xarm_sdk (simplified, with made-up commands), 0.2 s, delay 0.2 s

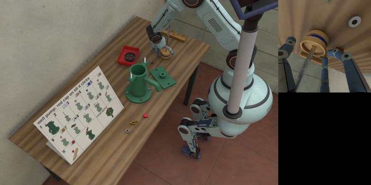R 444 -93 785, 2 -48 -88, 100 2 1, 63, tips 0 -88 142, 12 9 146, -13 9 146. Base. Camera -79 982 1897, 32 -50 -80, -84 -54 0
arm.set_servo_cartesian([444.2, -93.0, 785.4, 179.1, 28.9, 90.8])
arm.set_gripper_position(377)
arm.move_thumb(0.0, -87.6, 142.3)
arm.move_index(12.4, 9.0, 146.2)
arm.move_middle(-13.1, 8.6, 146.5)
base.move(0.0, 0.0, 0.0)

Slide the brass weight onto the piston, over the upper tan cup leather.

arm.set_servo_cartesian([490.5, -75.6, 828.5, 179.6, 29.3, 86.2])
arm.set_gripper_position(408)
arm.move_thumb(0.0, -96.1, 139.0)
arm.move_index(13.0, 7.9, 146.2)
arm.move_middle(-12.9, 8.2, 146.4)
